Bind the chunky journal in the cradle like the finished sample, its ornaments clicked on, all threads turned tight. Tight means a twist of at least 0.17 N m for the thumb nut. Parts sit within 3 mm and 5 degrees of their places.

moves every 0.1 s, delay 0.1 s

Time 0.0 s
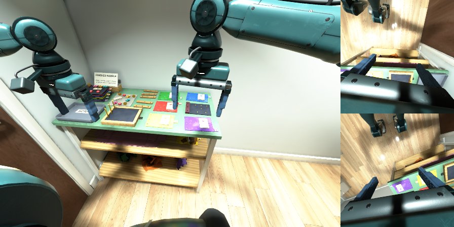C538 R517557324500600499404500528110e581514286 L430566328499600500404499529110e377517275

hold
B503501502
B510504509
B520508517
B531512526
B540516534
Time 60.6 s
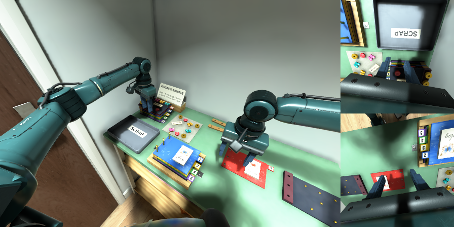C538 R555600314500600500413500550068e614534269 L471597385500600500430500572038e426552325

R549496491499496500500e522500466
R545496492499497499500
R540496494500497499500
R530497496
R520498497500499500500
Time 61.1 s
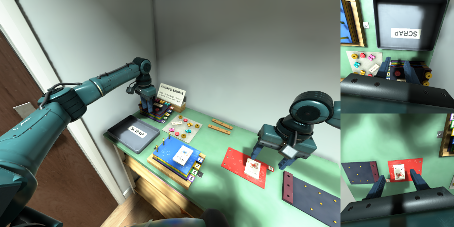C538 R579598310500600500410500544068e626535251 L471598385500600500430500572038e426552325

R510499498
hold
hold
hold
B500500497
B499500489
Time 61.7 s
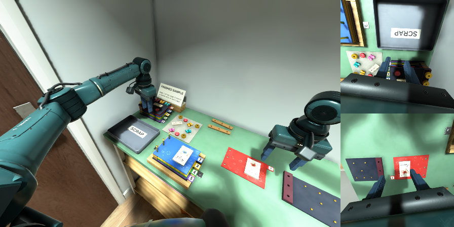C538 R585598309500600500410500543068e628536247 L471598385500600500430500572038e426552325

B499500477
R500500500 B499500465
B500500454
B499500444
B499500436
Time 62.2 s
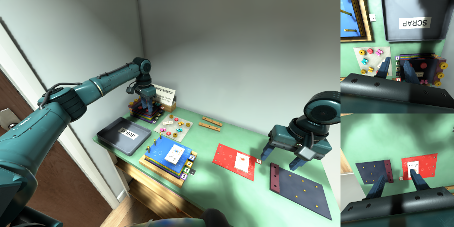C538 R585598309500600500410500543068e628536248 L471598385500600500430500572038e426552325

B499500430
B499500424
B498500422
B498501421
B499501423
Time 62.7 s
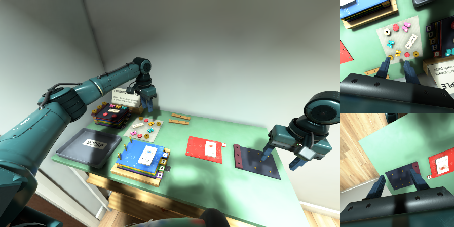C538 R585598309500600500410500543068e628536244 L471598385500600500430500572038e429552327

B499500425
B499500431
B499500438
B499500446
B499500455
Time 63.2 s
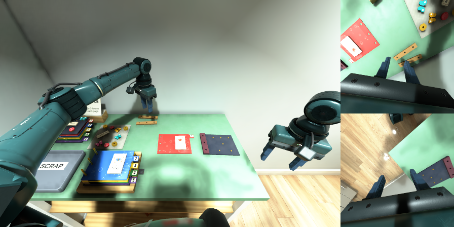C538 R585598309500600500410500543068e627536248 L471597385500600500430500572038e426552325

B499500467
B500500479
L500500500500500500500 B500500491
hold
hold
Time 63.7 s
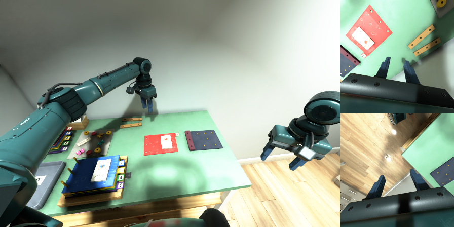C538 R585598309500600500410500543068e627536248 L471598385500600500430500572038e426552325

hold
hold
L491501501500504500500
L481504501500508500500
L470508502500512500500
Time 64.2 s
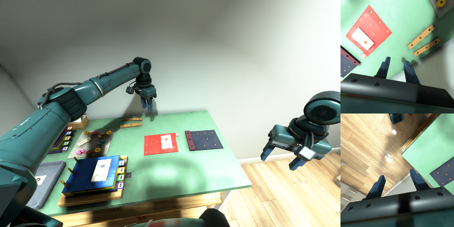C538 R585598309500600500410500543068e627536248 L470598385500600500432500573038e425552325

L463512503500516500500
L460518503500520500500
L461525503500522500500
L468528502500521500500
L475528502500518500500
